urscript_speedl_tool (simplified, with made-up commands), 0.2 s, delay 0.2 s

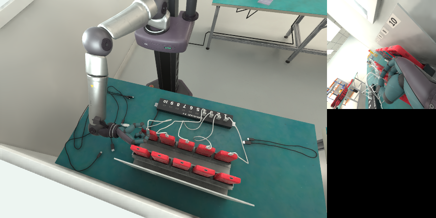R -94 597 210, 92 -1 40, 40 0 -92, 0, tips 19 37 105, 18 56 110, 7 45 63, -10 43 56, -22 41 51. Base. Camera 754, -5 89 45, 100 6 0

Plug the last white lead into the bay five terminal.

speedl(in_tool([0.012, 0.006, 0.001, 0.00, 0.00, 0.00]), a=5)
rq_move(255)
set_thumb([0.000, 0.000, 0.000])
set_index([0.000, 0.000, 0.000])
set_middle([0.000, 0.000, 0.000])
set_ring([0.000, 0.000, 0.000])
set_little([0.000, 0.000, 0.000])
set_base([0.000, 0.000, 0.00])
